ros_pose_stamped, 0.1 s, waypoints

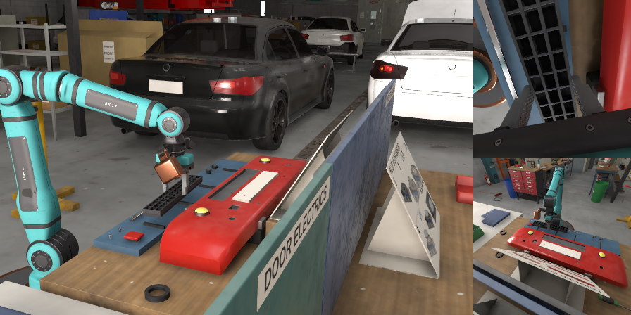R 503 120 75, 1 0 -100, 99 17 1, 55. Camera 1330 -1112 619, -43 86 -28, 89 45 2
pose: {position: {x: 0.5032, y: 0.1199, z: 0.0750}, orientation: {x: 0.645, y: 0.764, z: 0.001, w: 0.002}}
gripper: {position: 0.0553}

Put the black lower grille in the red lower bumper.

pose: {position: {x: 0.5461, y: 0.1822, z: 0.1244}, orientation: {x: 0.644, y: 0.765, z: 0.001, w: 0.007}}
gripper: {position: 0.0454}
